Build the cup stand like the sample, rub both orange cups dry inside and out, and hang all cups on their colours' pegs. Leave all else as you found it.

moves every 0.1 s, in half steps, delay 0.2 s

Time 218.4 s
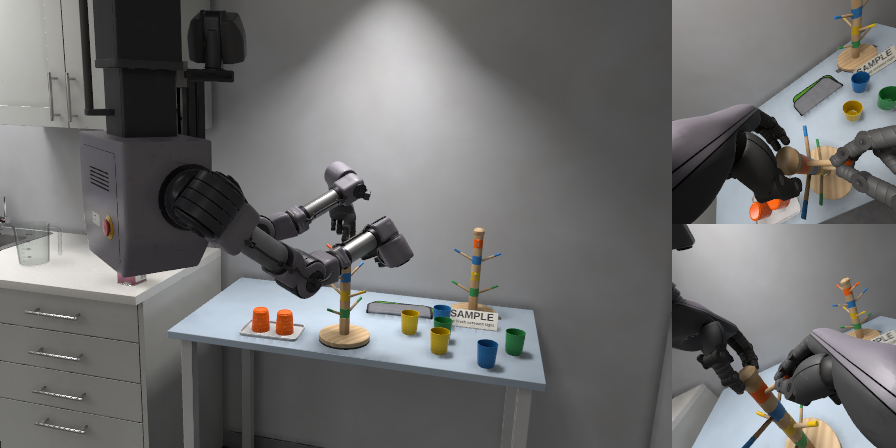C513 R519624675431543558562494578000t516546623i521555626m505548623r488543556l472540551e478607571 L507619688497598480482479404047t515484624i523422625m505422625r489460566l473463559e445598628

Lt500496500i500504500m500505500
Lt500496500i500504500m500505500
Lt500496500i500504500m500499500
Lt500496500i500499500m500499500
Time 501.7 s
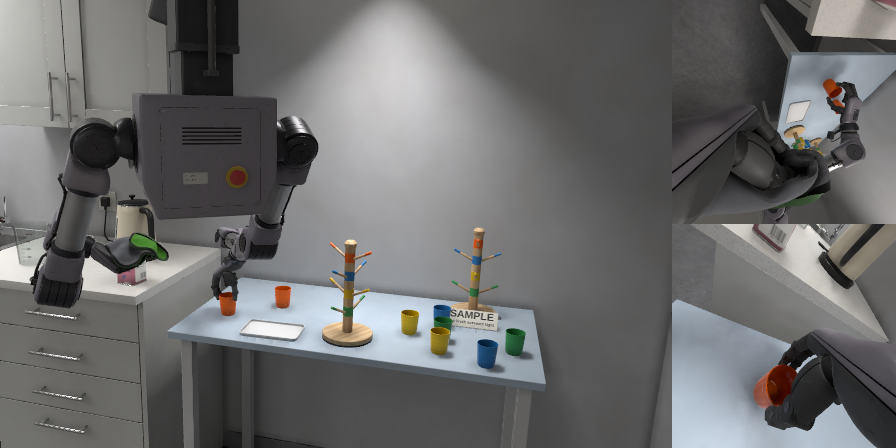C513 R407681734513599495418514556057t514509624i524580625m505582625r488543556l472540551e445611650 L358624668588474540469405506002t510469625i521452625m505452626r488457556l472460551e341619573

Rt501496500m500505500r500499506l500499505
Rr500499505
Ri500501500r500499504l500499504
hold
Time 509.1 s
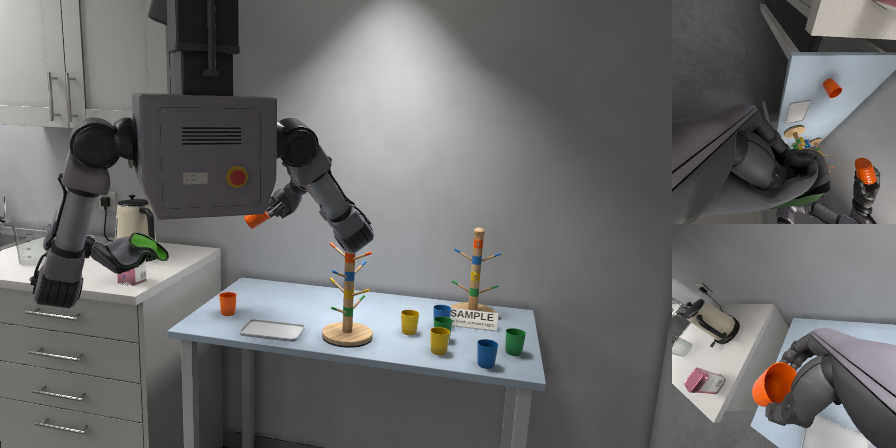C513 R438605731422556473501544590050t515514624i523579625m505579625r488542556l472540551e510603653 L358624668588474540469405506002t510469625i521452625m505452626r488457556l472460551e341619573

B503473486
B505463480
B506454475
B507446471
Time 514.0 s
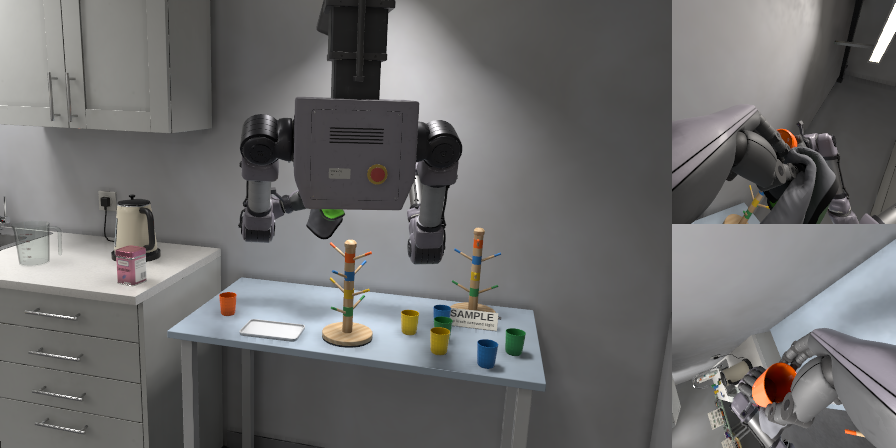C513 R515585749400493500494586551050t515514624i523579625m505578625r488543556l472541550e561615667 L489591743582500443453558433002t517470625i521451625m505455625r488457556l472460551e440604675

L469504501552478478500
Rt504527495 L468504506552474478500
L467506512550472477500
L467508515548470478500
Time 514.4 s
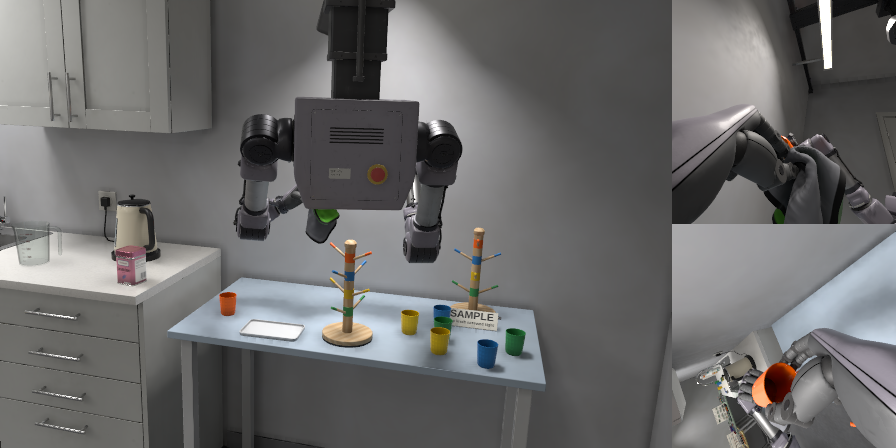C513 R514584748400492499492586550050t515514624i523579625m505578625r488543556l472541550e560615668 L483591743590507457473585456001t517469625i521450625m505455625r488457556l472460551e436603676

L466508517545468478500
L469510518541468478500
L473508517534472483500
L481506515523478487500
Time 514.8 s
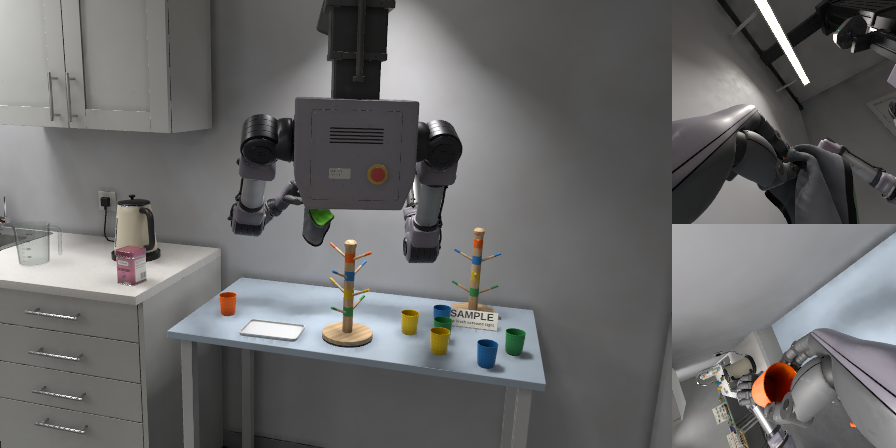C513 R514584749400492499492586550050t516514624i523579625m505578625r488543556l472541550e560615668 L476593747598502480494599484001t518469625i521450626m505455625r488457556l472460551e432599679

L488502510515486493500
L495502503508494497500
Rt501527494i499486498
L500500500502500499500
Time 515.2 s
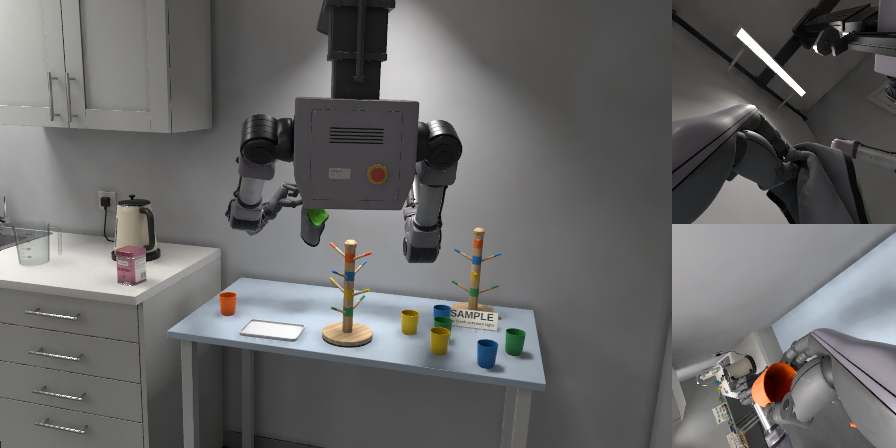C513 R514584748400492499492586550050t516514624i523579625m505578625r488543556l472541550e560615667 L473593750600497494503600499001t518468625i521450626m505455625r488457556l472460551e431597681

hold
hold
hold
hold
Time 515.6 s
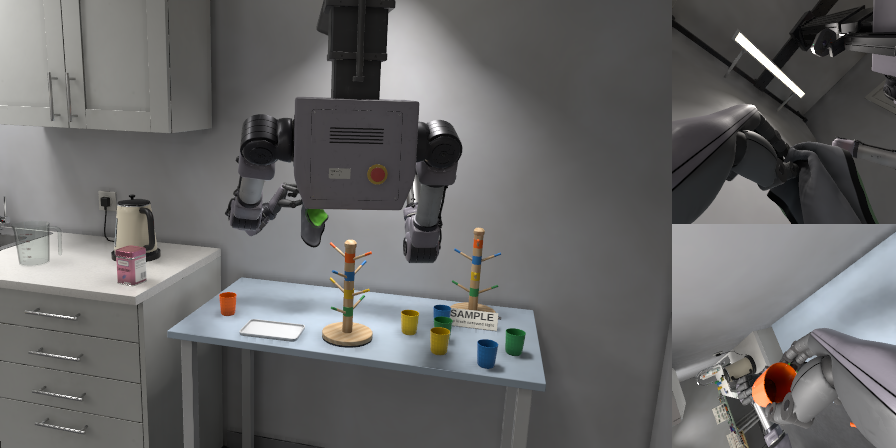C513 R514584749400492499492586550050t515514624i523579625m505578625r488543556l472541550e560615667 L473594750600496494504600500001t518468625i521450626m505455625r488457556l472460551e431597681

hold
hold
hold
hold
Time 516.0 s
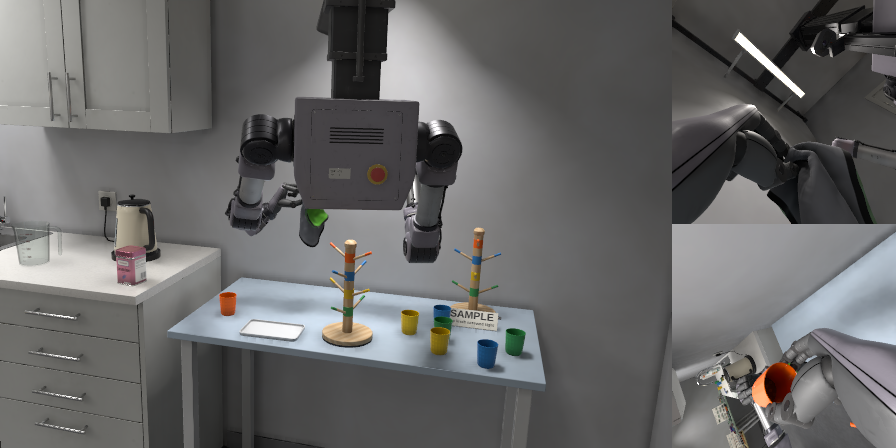C513 R514584749400492499492586550050t515514624i523579625m505579625r488543556l472541550e560615668 L473594750600496494504600500001t518468625i521450626m505455625r488457556l472460551e431597681

hold
hold
hold
hold
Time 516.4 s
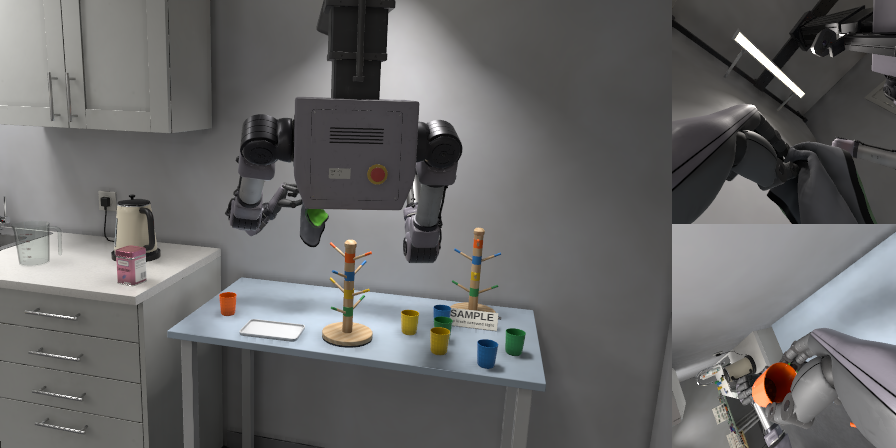C513 R514584749400492499492586550050t515514624i523579625m505579625r488543556l472541550e560615668 L473594750600496494504600500001t518468625i521450626m505455625r488457556l472460551e431597681

Rt503527495m500486496
hold
hold
hold
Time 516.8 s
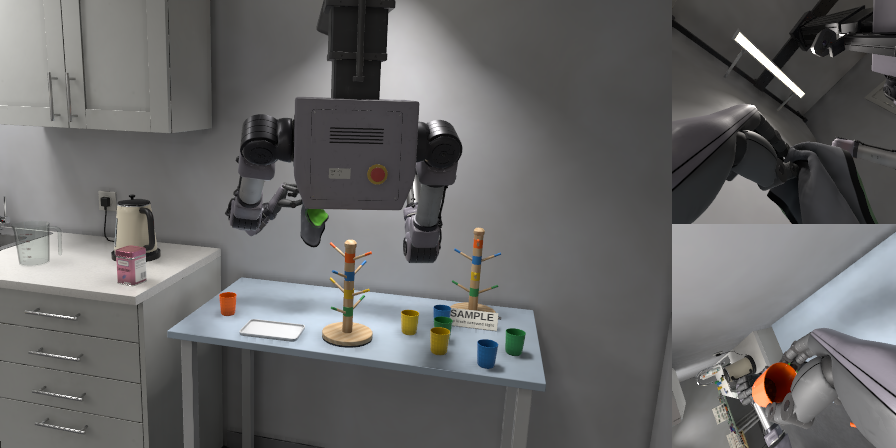C513 R514584749400492499492586550050t515514624i523579625m505578625r488543556l472541550e560615668 L473594750600496494504600500001t518468625i521450626m505455625r488457556l472460551e431597681

hold
hold
hold
hold
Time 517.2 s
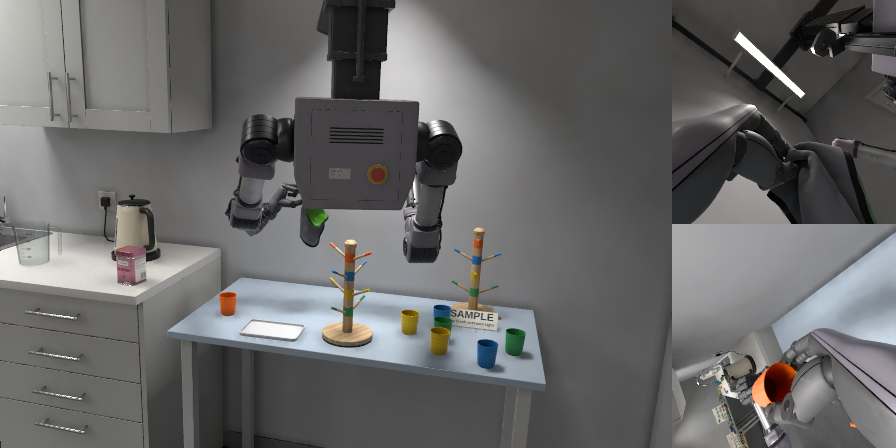C513 R514584749400492499492586550050t515514624i523579625m505578625r488543556l472541550e560615667 L473594750600496494504600500001t518468625i521450626m505455625r488457556l472460551e431597681

hold
hold
hold
L510494501499500496500
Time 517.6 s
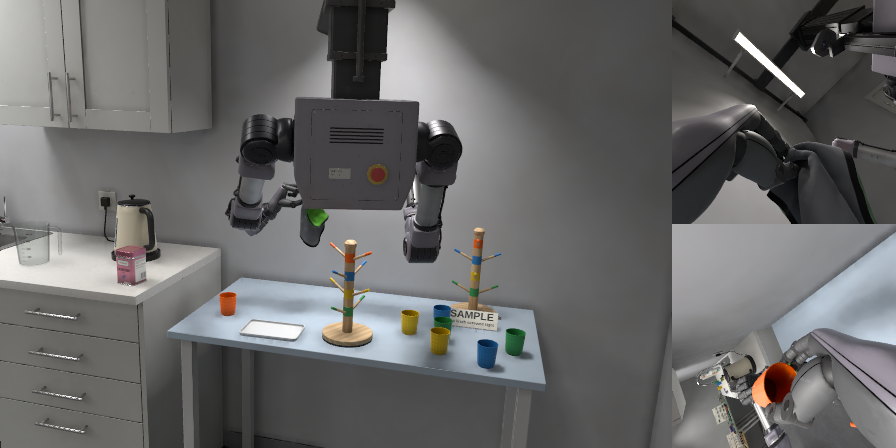C513 R514584749400492499492586550050t515514624i523579625m505578625r488543556l472541550e560615668 L473594750600496494504600500001t518468625i521450626m505455625r488457556l472460551e431597681

L519486500499500491500
L529480500500500486500
L534476501500500481500
R500500500 L537476502498500482500
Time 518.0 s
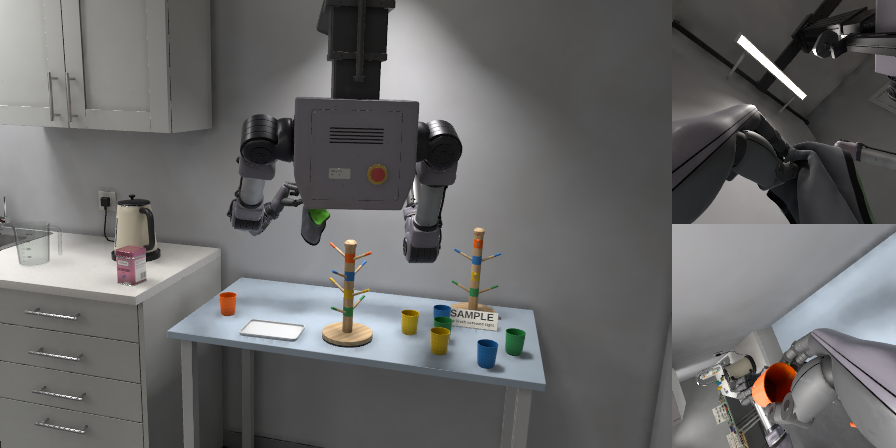C513 R514584748400492499492586550050t515514624i523579625m505578625r488543556l472541550e560615668 L476591750599490494510600500001t518468625i521449626m505455625r488457556l472460551e434598681

L536476500499500484500
L532478501498500487500
L529480500501500490500
L524484501
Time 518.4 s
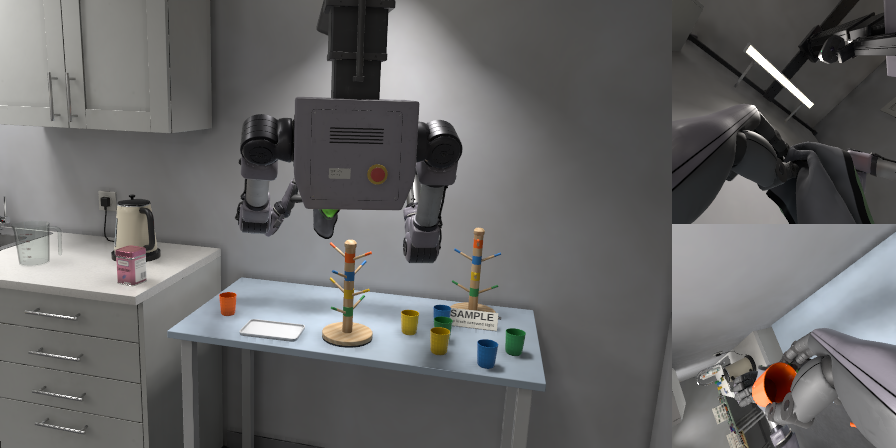C513 R514584748400492499493586550050t515514624i523579625m505578625r488543556l472541550e560615667 L484585751598479494521598499001t518468625i521449626m505455625r488457556l472460551e439600680

L523488499501500497500
L521490499499500498500
L518492498
L513494498
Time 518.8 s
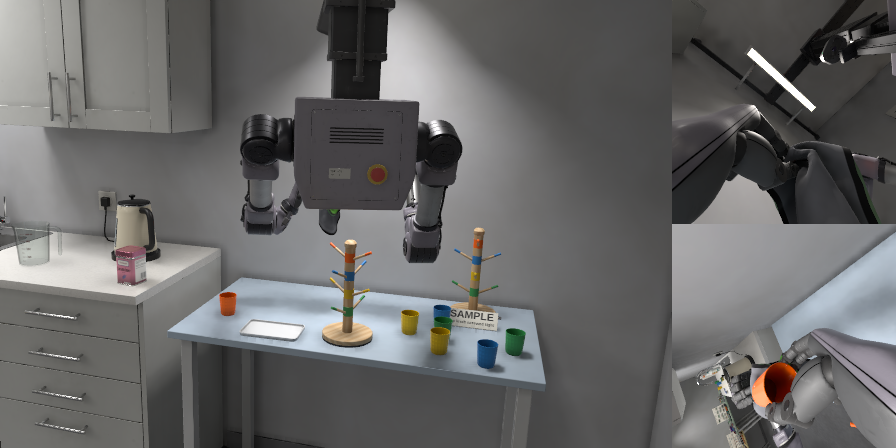C513 R514584748400492499492586550050t515514624i523579625m505578625r488543556l472541550e560615667 L488583751597476494524597499001t518468625i521449626m505455625r488457556l472460551e443601680

L507496500
L504496499
L503498501
hold
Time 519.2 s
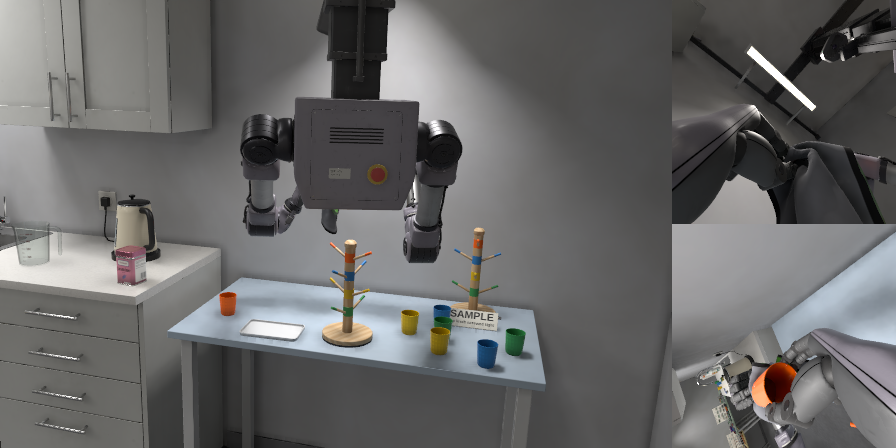C513 R514584749400492499492586550050t515514624i523579625m505578625r488543556l472541550e560615667 L490582751597476494524597499001t518468625i521449626m505455625r488457556l472460551e444601679

hold
hold
L500498500
L502496503
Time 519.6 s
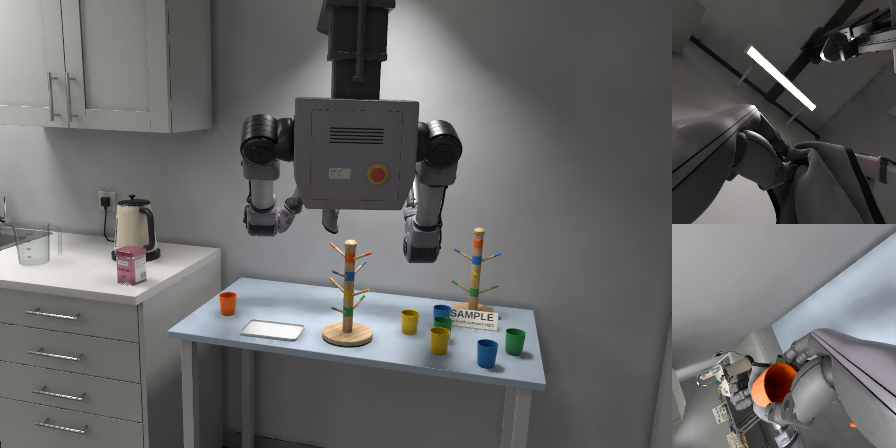C513 R514584748400492499492586550050t515514624i523579625m505578625r488543556l472541550e560615667 L490582751597476494524597498001t518468625i521449626m505455625r488457556l472460551e444601679

L501494502
L503492498
L502496492
L501500487
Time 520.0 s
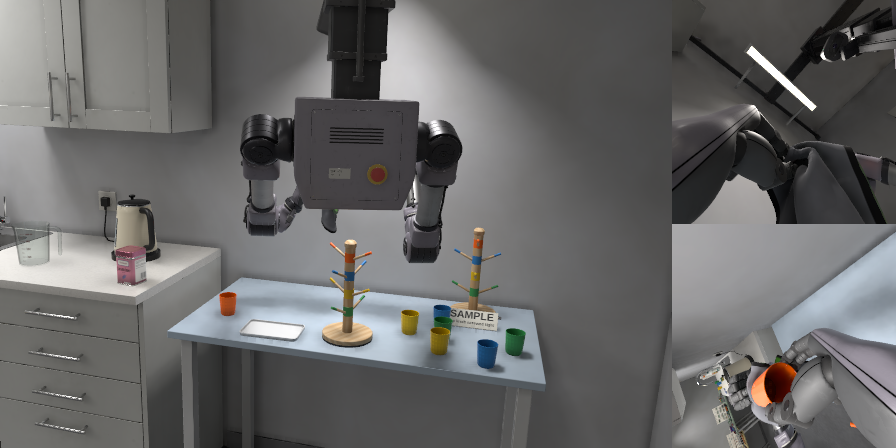C513 R514584748400492499492586550050t515514624i523579625m505578625r488543556l472541550e560615667 L491580751597476494524597499001t518468625i521449626m505455625r488457556l472460551e444601679

L500506488
Rt504527495 L502514492
L503516501
L504516507
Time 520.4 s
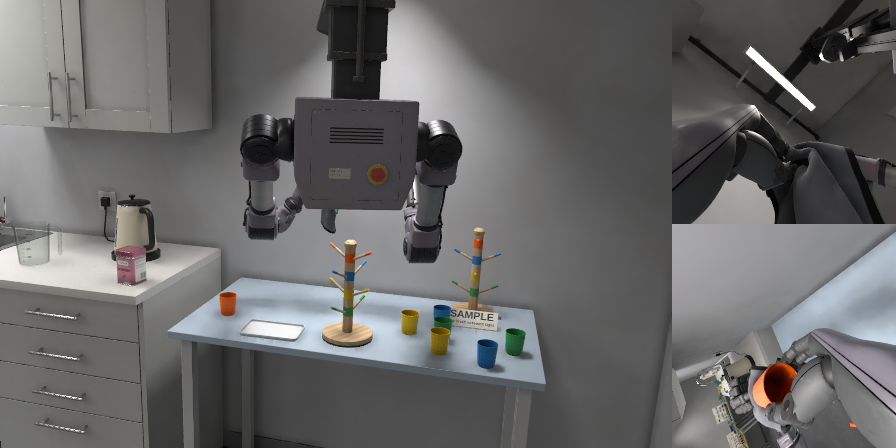C513 R514585748400492499492586550050t515514624i523579625m505578625r488543556l472541550e560615667 L491582749597476494524597499001t518468625i521449626m505455625r488457556l472460551e444603677

L503512515
L504506521
L504496524
L504484521
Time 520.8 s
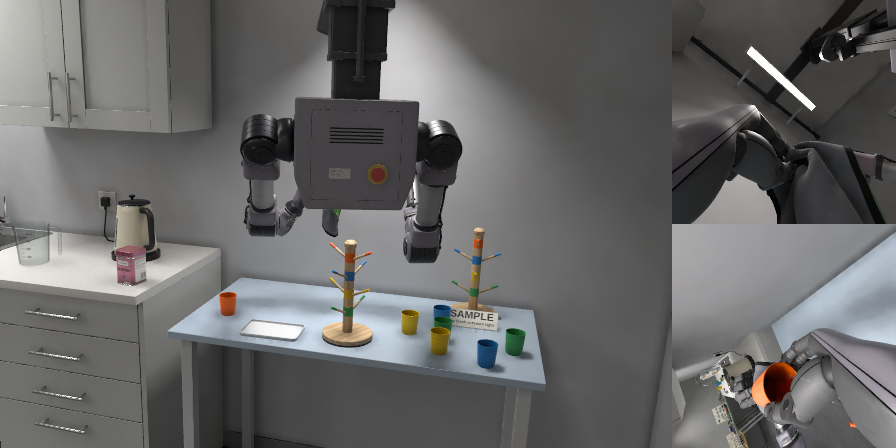C513 R514584748400492499493586550050t516513624i523579625m505578625r488543556l472541550e560615667 L491584751597476494524597498001t518468625i521449626m505455625r488457556l472460551e445600681

L502476511
L502472499
Rt501527495i499486498 L500478486
L500484474
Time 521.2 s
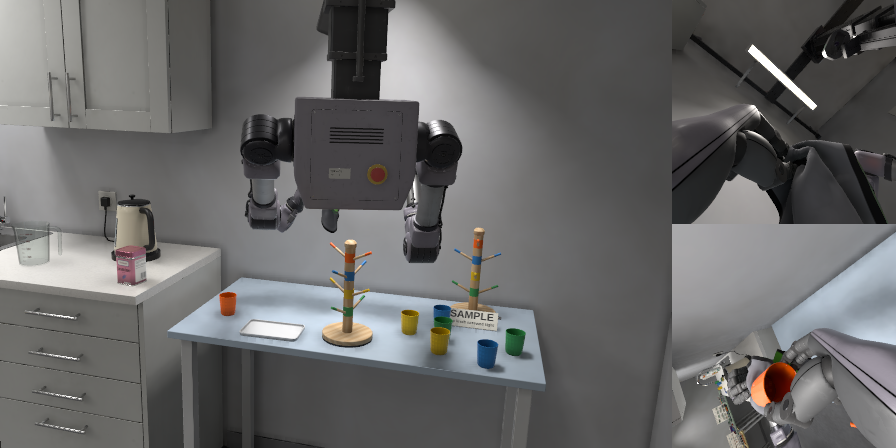C513 R514584749400492499492586550050t516513624i523579625m505578625r488543556l472541550e560615667 L491580754597476494524597499001t518468625i521449626m505455625r488457556l472460551e445598683

L500498471
L501510473
L501518480
L502526492
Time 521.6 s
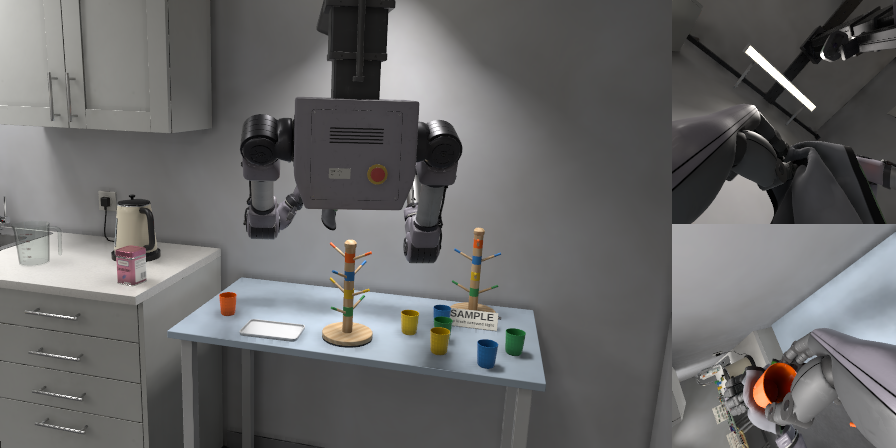C513 R514585748400492499492586550050t515513624i523578625m505578625r488543556l472541550e560615667 L491579748597477494523597499001t518468625i521449626m505455625r488457556l472460551e445604676

L502526503
L504522514
L505514523
L504504528
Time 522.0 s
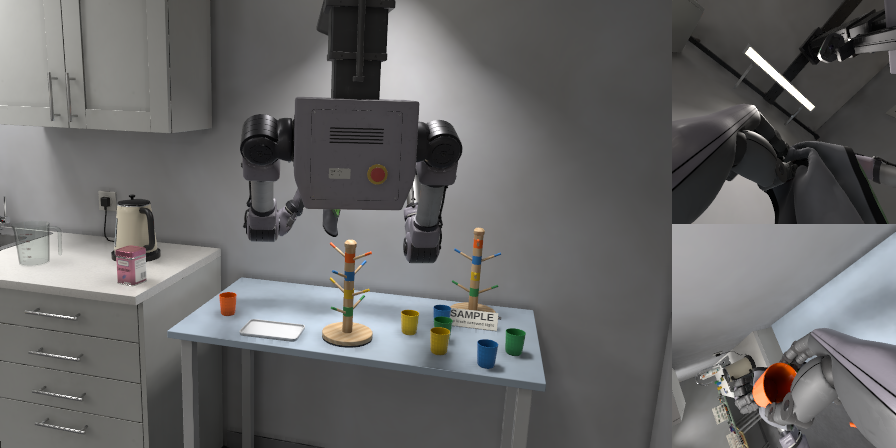C513 R514585748400492499493586550050t515513624i523578625m505578625r488543556l472541550e560615667 L492584748597476494524597498001t518468625i521449626m505455625r488457556l472460551e445603677

L505490526
L503480519
L504476509
L502474496
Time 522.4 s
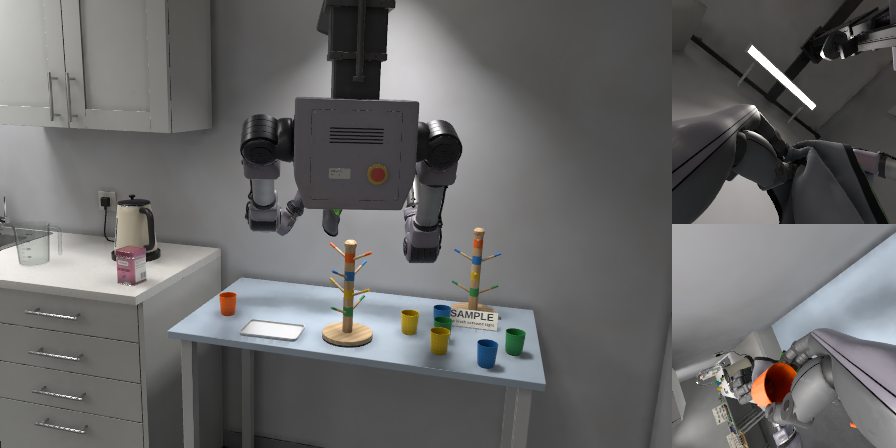C513 R514584749400492499493586550050t515513624i523578625m505578625r488543556l472541550e560615667 L492583753597476494524597498001t518468625i521449626m505455625r488457556l472460551e445598683

L500478486
L500488478
L502498477
L501508480
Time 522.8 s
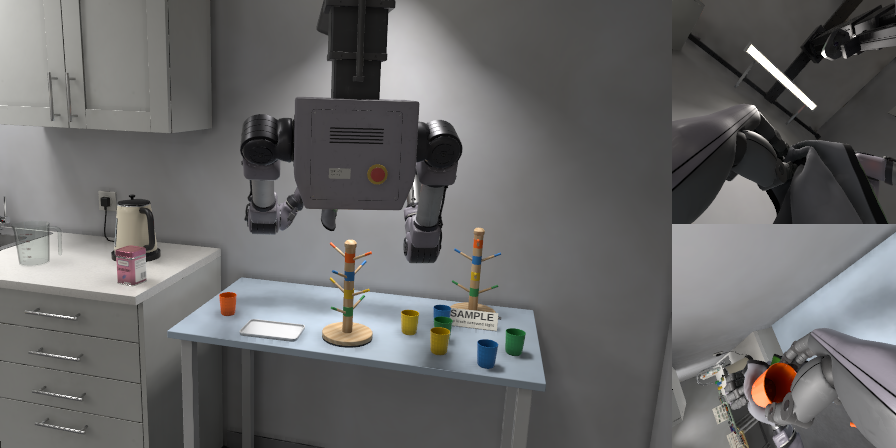C513 R514584748400492499492586550050t515513624i523578625m505578625r488543556l472541550e560615667 L492579751597477494523597499001t518468625i521449626m505455625r488457556l472460551e445601679

L502514484
L503518493
L504518502
L502514511
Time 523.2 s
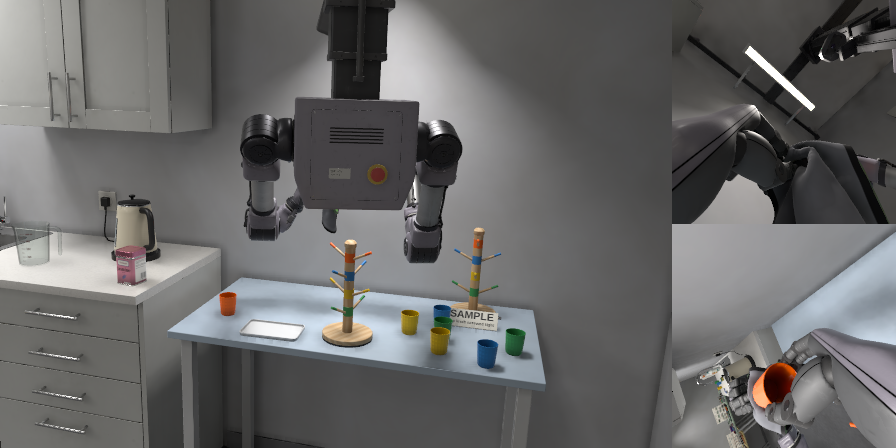C513 R514585748400492499493586550050t515513624i523578625m505578625r488543556l472541550e560615667 L492581748597476494524597498001t518468625i521449626m505455625r488457556l472460551e445604676

L503508515
L504500517
L504494514
L504490509
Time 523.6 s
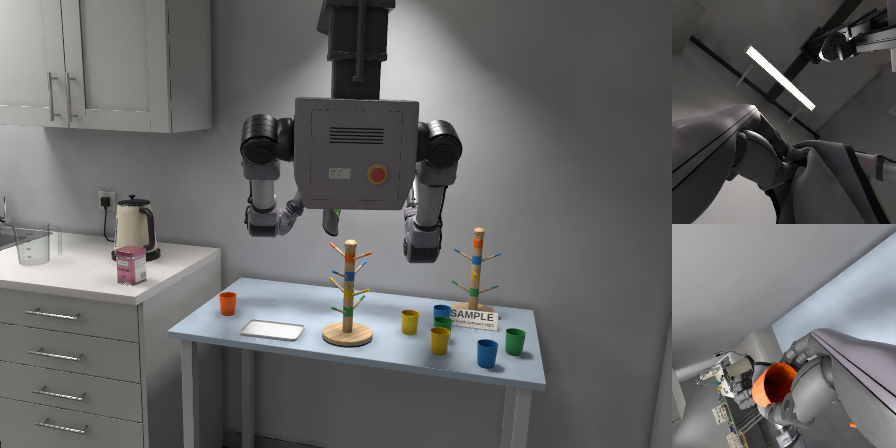C513 R514584749400492499493586550050t515513624i523578625m505578625r488543556l472541550e560615667 L492583751597476494524597498001t518468625i521449626m505455625r488457556l472460551e445601680

L502490503
hold
hold
hold
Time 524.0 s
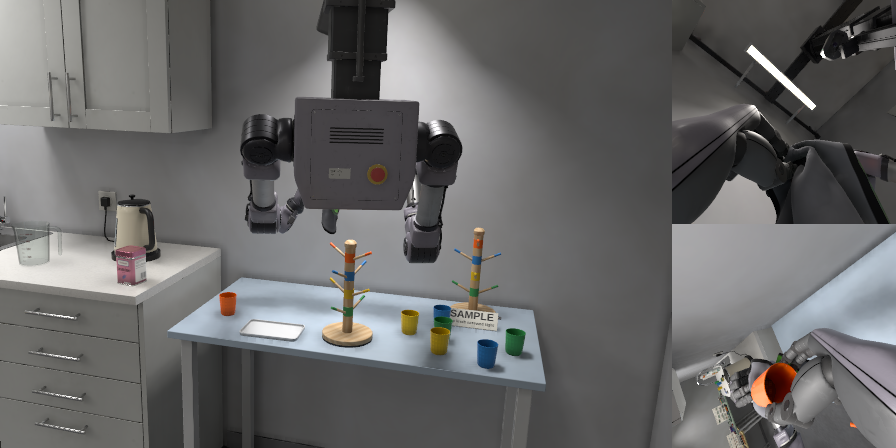C513 R514584749400492499493586550050t515513624i523578625m505578625r488543556l472541550e560615667 L492582752597476494524597499001t518468625i521449626m505455625r488457556l472460551e445600681

L503488501500500507500
L503478498501500516500
L502466496502500525500
L502462496502500532500
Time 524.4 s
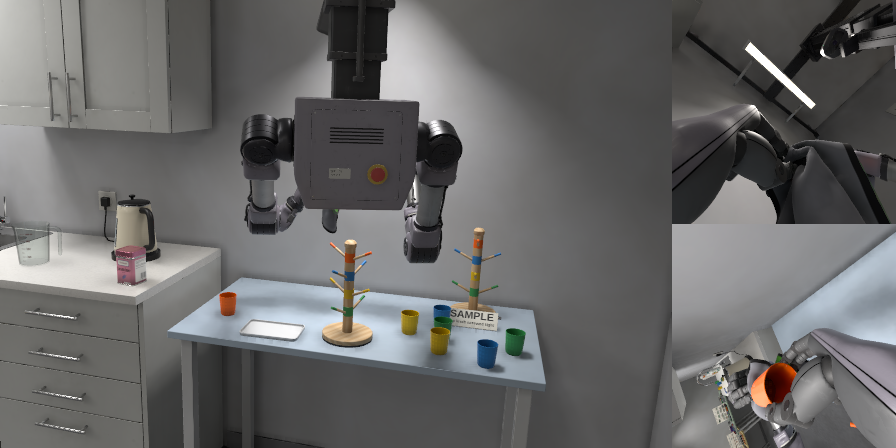C513 R514584749400492499492586550050t515513624i523578625m505578625r488543556l472541550e560615667 L492580752598482493518598499001t518468625i521449626m505455625r488457556l472460551e444601680

L504458495502500539500
L507460496502500544500
L511464495504500547500
Rt504528495i499487498m499487497 L517466496504500550500
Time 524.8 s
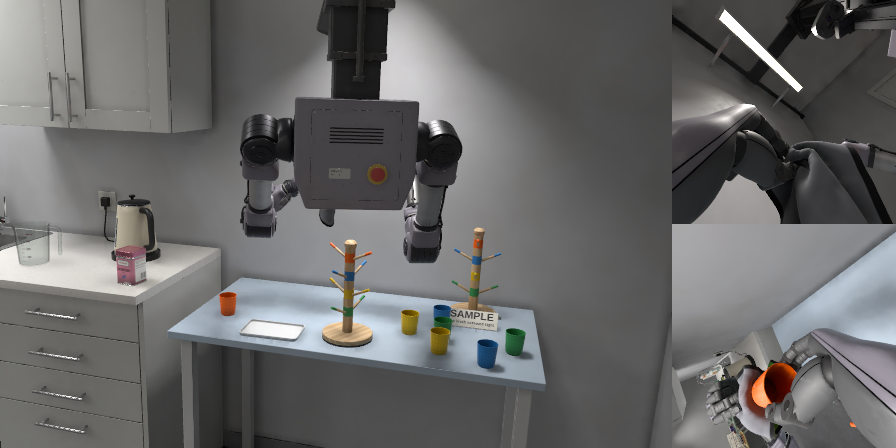C513 R514584748400492499492586550050t515513624i523578625m505578625r488543556l472541550e560615667 L493573751599508493492600500001t518468625i521450626m505455625r488457556l472460551e441602678

L522472497504498547500
L528476499504498543500
L529482498503500538500
L532486498502500532500
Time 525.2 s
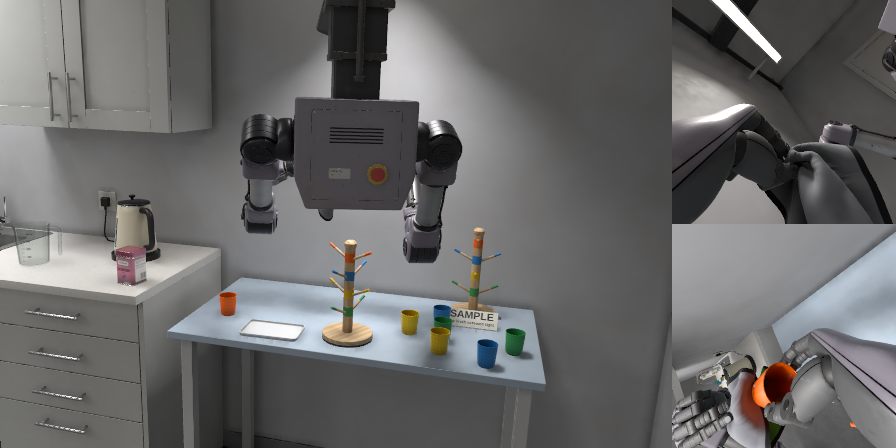C513 R514584748400492499492586550050t516513624i523579625m505578625r488543556l472541550e560615667 L497568750591541494459591503001t518469625i521450625m505456624r488457556l472460551e444599682

L532492498501500523500
L529496498501500516500
L522500497502500511500m500507496
Rt502527495i499486498 L515500497
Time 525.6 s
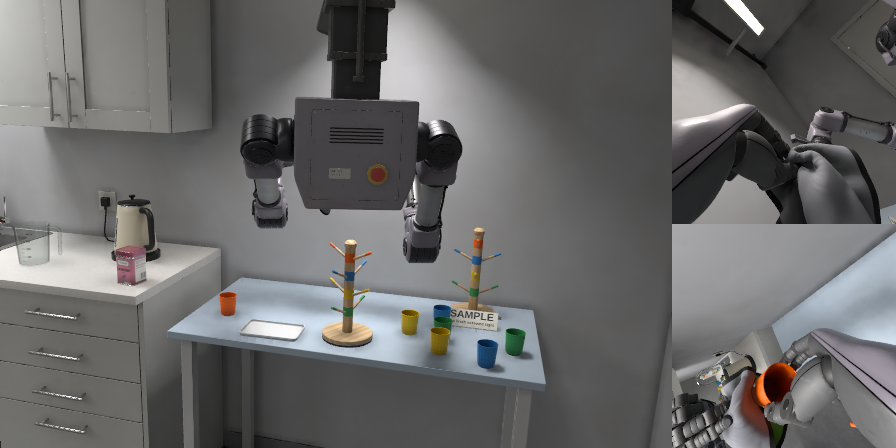C513 R514584748400492499493586550050t516513625i523579625m505578625r488543556l472541550e560615667 L503567750582557494443582503001t518469625i521451625m505456624r488457556l472460551e451596685

L509502499
hold
hold
hold
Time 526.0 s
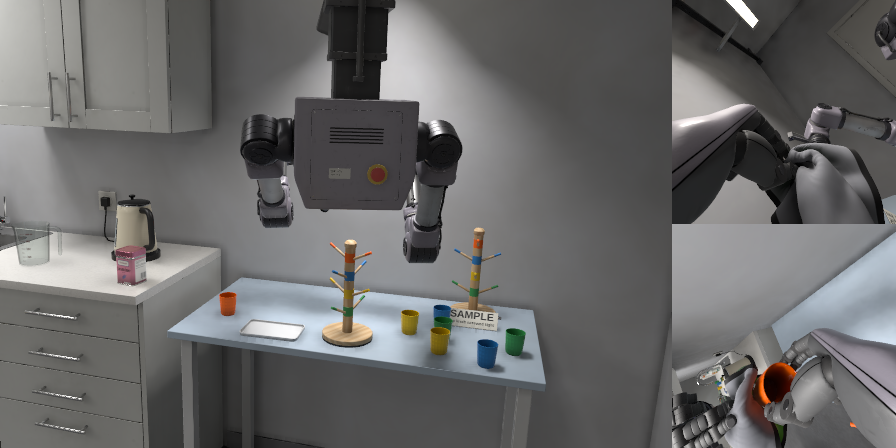C513 R514584748400492499493586550050t516513624i523579625m505578625r488543556l472541550e560615667 L505567750581559495441581504001t518469625i521451625m505456624r488457556l472460551e454596685

hold
hold
hold
Rt501527495i500486498
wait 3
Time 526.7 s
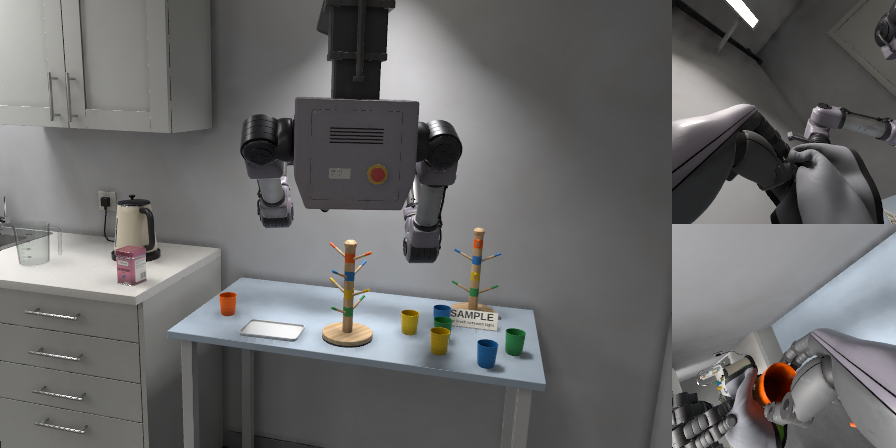C513 R514584748400492499493586550050t515513624i523579625m505578625r488543556l472541550e560615667 L505567750581559495441581504001t518469625i521451625m505456624r488457556l472460551e454596685

L502504499
L502508499
L500512500
L500512500
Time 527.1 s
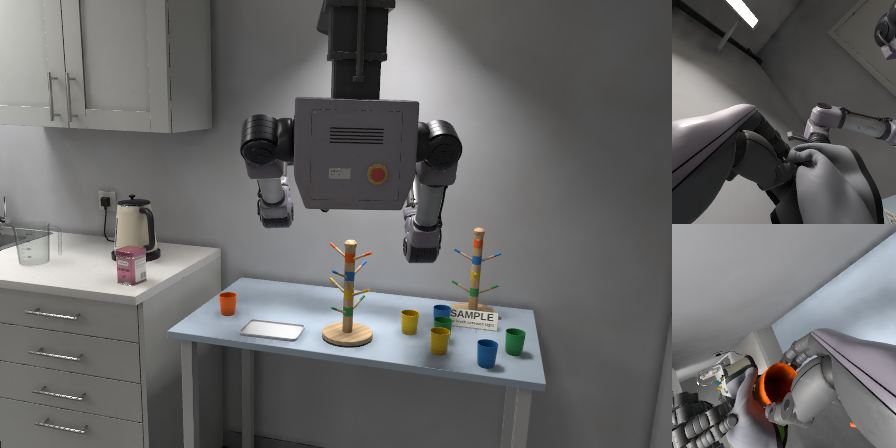C513 R514584748400492499493586550050t515513624i523579625m505578625r488543556l472541550e560615667 L505568750581559495441581504001t518469625i521451625m505456624r488457556l472460551e454596684

L500512500
L500512500
L500510500
R500500500 L500498500
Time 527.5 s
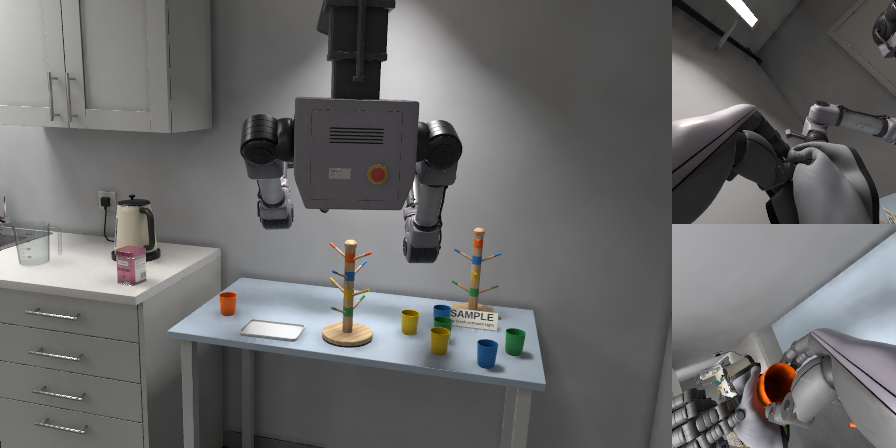C513 R514585748400492499493586550050t514514624i523579625m505578625r488543556l472541550e560615667 L505570750581559495441581504001t518469625i521451625m505456624r488457556l472460551e454597684

hold
hold
hold
hold
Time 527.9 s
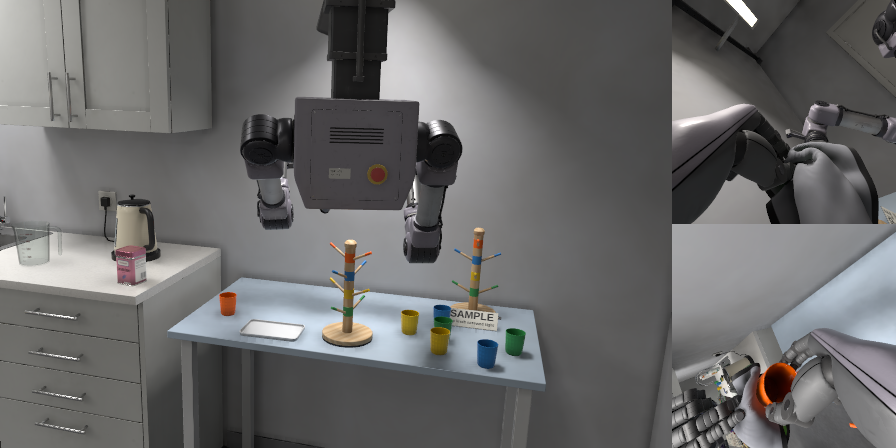C513 R514585749400492499493586550050t514514624i523579625m505579625r488543556l472541550e560615667 L505570750581559495441581504001t518469625i521451625m505456624r488457556l472460551e454597684

Rt504527495i500486498m499486497
hold
R500498500502500499500 L500500500498500501500
R500498500507500500500 L501502504494500502500
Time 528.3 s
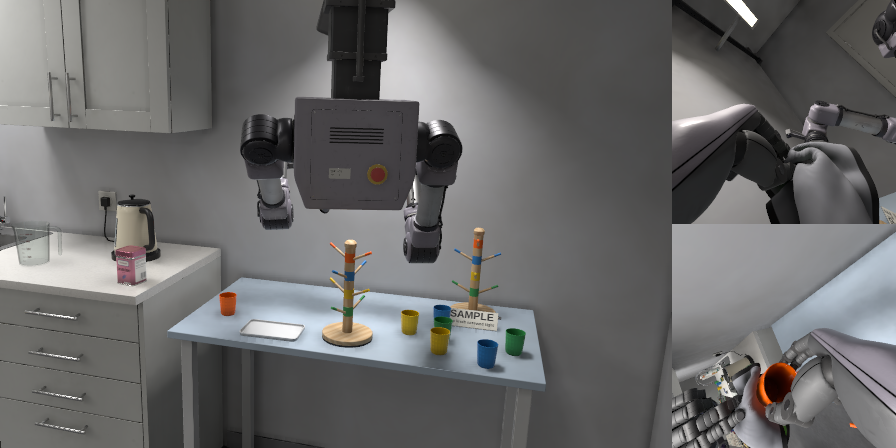C513 R514585748400492499493586550050t515514624i523579625m505579625r488543556l472541550e560615667 L505570750581559495441581504001t518469625i521451625m505456624r488457556l472460551e454597684

R500500500516500499500 L503504508484500501500
R502500499527498497500 L504506514472502501500
R502498499540498495500 L504508521461502502500
R503498501553498497500 L505510530447502503500
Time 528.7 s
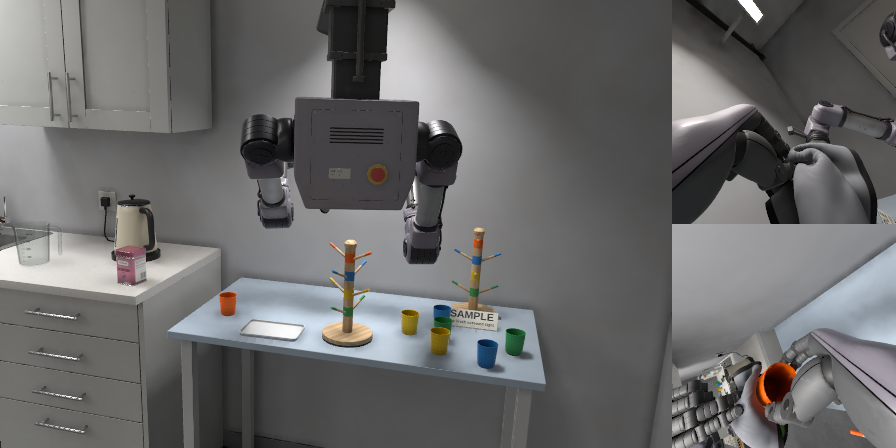C513 R514585748400494498494580559050t515514625i523579626m505579625r488543556l472541550e560615666 L506571751580559488440580495001t518469625i521451625m505456624r488457556l472460551e454595685

R502500499560496497500 L505516533438500504500
R502500499567496497500 L505520533433500503500
R500498500569498496500 L504524531431502504500
R500498500570498497500t502528494i499484497m500485496 L502528529431502504500
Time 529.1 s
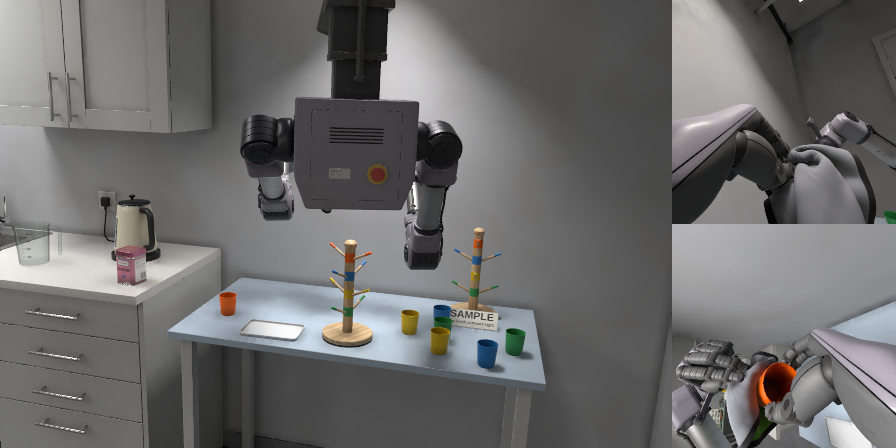C513 R514585748400499493494550587050t515514625i523579626m505579625r488543556l472541550e561618659 L506573756579550464439570464001t516469625i521451625m505456624r488457556l472460551e454590690

R500498500569498496500 L502528525434502505500
R501498502569498496500 L504532521432502506500
R500498500570498497500 L504536517431502504500
R500498500568498499500 L503538512431502504500
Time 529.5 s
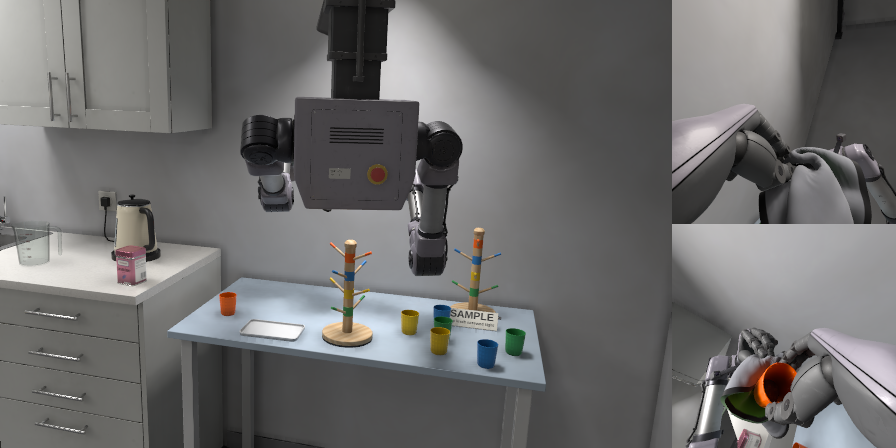C513 R514585748400506493493502600050t514514624i523578625m505578625r488543556l472541550e564620653 L507578761576528442436543436001t515469625i521451625m505455624r488457556l472460551e453584694

R499498498570498497500 L503542508432502506500
R500498500569498496500 L502540503434502505500
R500498500569498496500 L503540498432502506500
R500498500569498496500 L503540491432502506500
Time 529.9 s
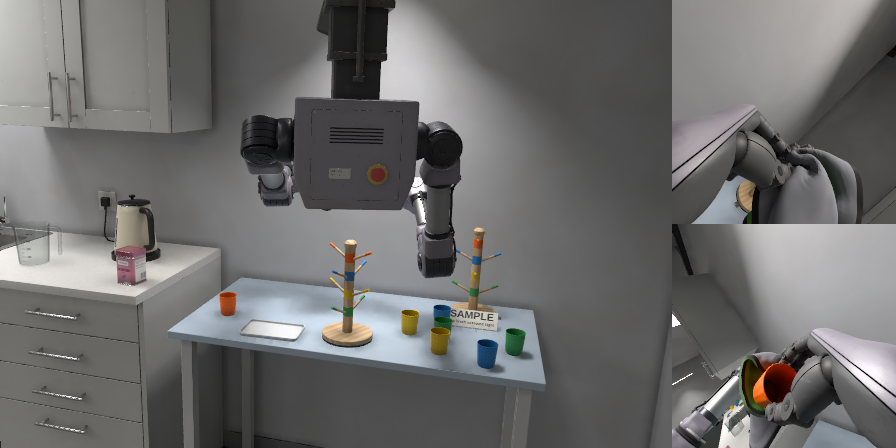C513 R514585748401511495490454588050t514513624i523578625m505577625r488543556l472541550e571620653 L507585763575498433434505425001t515469625i521451625m505455625r488457556l472460551e453581695

R500500500571498495500 L501540487431502504500
R500498500569498496500 L502536484431502504500
R499500498569496496500 L501532480432502506500
R499500498571496495500 L500530474431502504500
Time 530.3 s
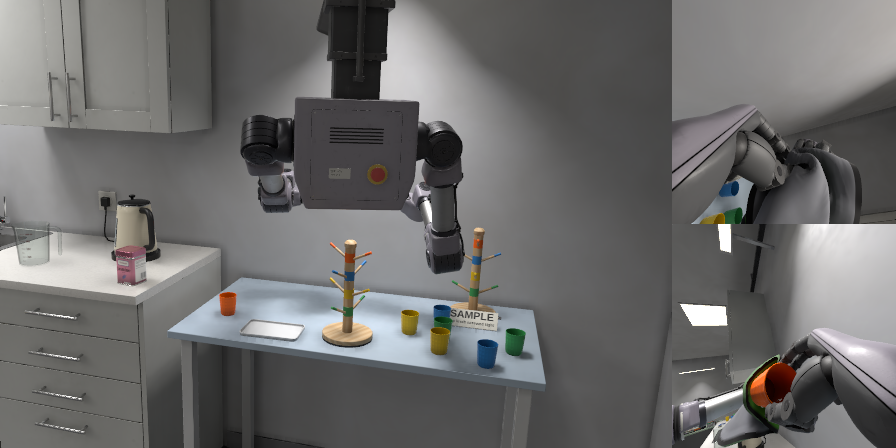C513 R514584748401515500488419557050t515513624i523578625m505578625r488543556l472541550e576617658 L507592761574469440433468433001t514469625i521451625m505454625r488457556l472460551e453588691

R501502497571496495500 L499528472431502504500
R501502497571496495500 L499524469431504504500
R499502498571498495500 L500520467431504504500
R499502498571498495500 L499514465433502503500
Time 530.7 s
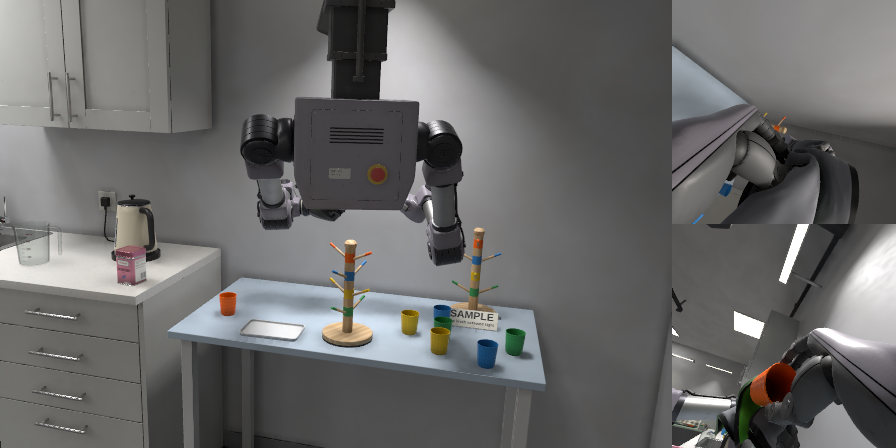C513 R515584748402516506484402510050t515513624i523578625m505578625r488543556l472541550e577613667 L507597756575446461433438459001t513469625i521451625m505454625r488457556l472460551e454600681

R499504498569496493500 L497510462431502504500
R499504498567496492500 L497504462433504503500
R497504499561496494500 L497500466440504503500
R499504498551496493500 L494498473452502503500
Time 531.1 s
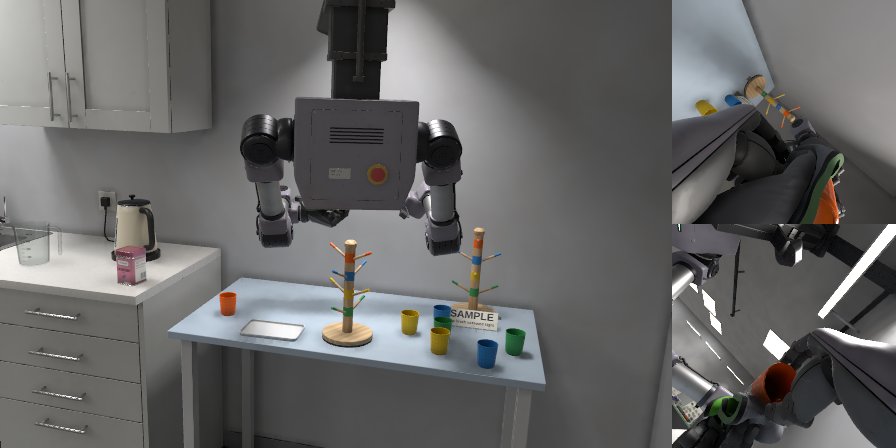C513 R515584748402514513482409462050t515513624i523578625m505578625r488543556l472541550e576608676 L507599749576436489435424494001t512468625i521451625m505454625r488457556l472460551e455609669

R500504500537498495500 L492498481463502502500
R500502500521500496500 L491498489478502500500
R500502500511500498500 L491498497490502499500
L493498500
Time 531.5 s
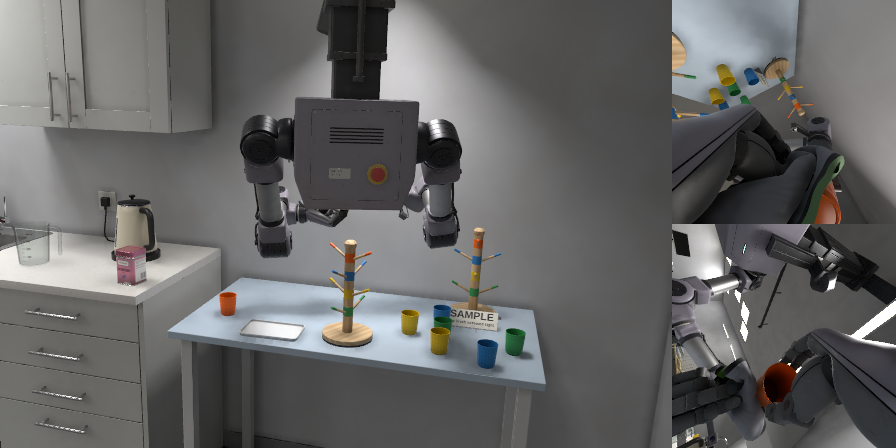C513 R515584748402513516480424438050t515513624i523578625m505578625r488543556l472541550e575605680 L505598745576436506436425517001t512468625i521451625m505454625r488457556l472460551e454613663

L494498502
hold
hold
hold
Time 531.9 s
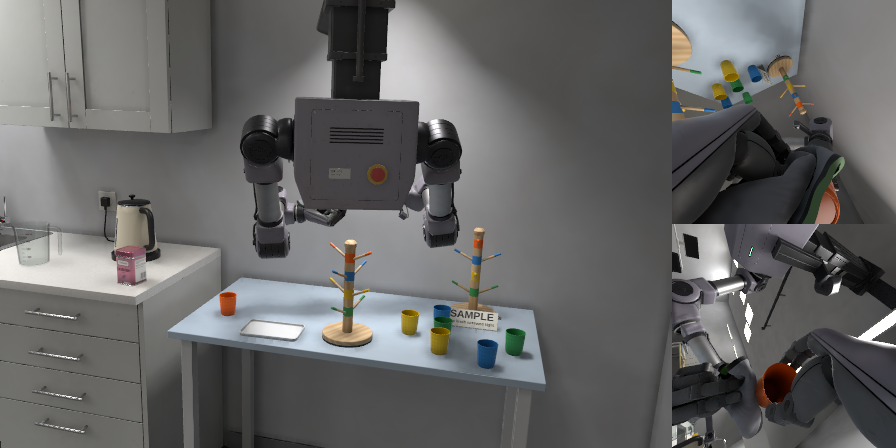C513 R515585748402513516480425437050t514513624i523578625m505578625r488543556l472541550e575605680 L504598745576436506436425517001t512468625i521451625m505454625r488457556l472460551e453613663

hold
hold
hold
L503498501
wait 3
R497500499493500500500 L501500504506500501500
R500500500486500500500 L501500509513500501500
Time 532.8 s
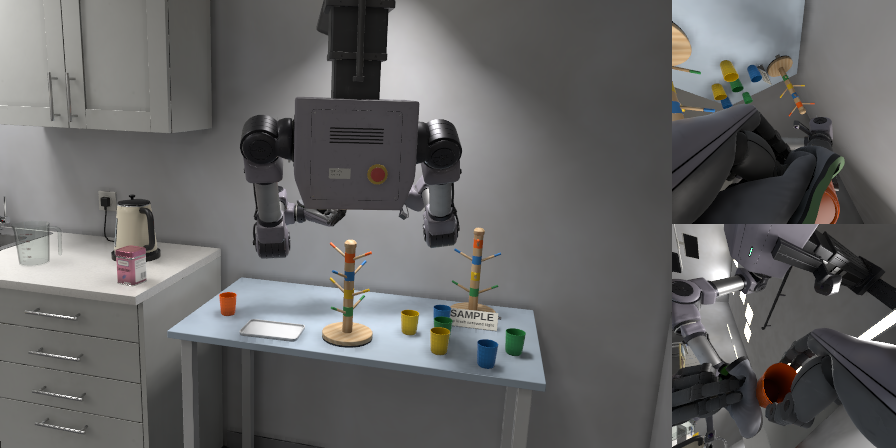C513 R515585748402513516480425437050t514513624i523578625m505578625r488543556l472541550e575605680 L505598745576436506436425517001t512468625i521451625m505454625r488457556l472460551e453613663

R500500500475500502500 L501498516525498498500
R500500500463500502500 L501498521537498498500
R500500500450502504500 L501498528550498496500
R500500500438502504500 L503496534560498497500
